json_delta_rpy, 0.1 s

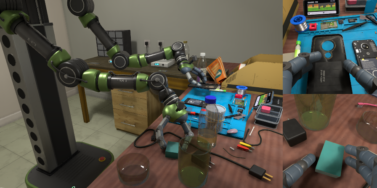R 769 -181 25, 22 -76 -61, -84 -47 27, 51, tips 0 -34 145, 12 34 146, -12 34 146. L 751 328 81, 77 -9 -63, -21 -97 -12, 45, tips 0 32 145, 12 -23 145, -12 -38 147. Camera 933 -690 420, -44 82 -37, 89 46 -4

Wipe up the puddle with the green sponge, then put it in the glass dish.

{"right": {"grip": 0.40}, "left": {"grip": 0.24, "thumb": {"thumb_x": 0.0, "thumb_y": 1.0, "thumb_z": 0.0}, "middle": {"middle_x": 0.0, "middle_y": -1.0, "middle_z": -0.9}}}
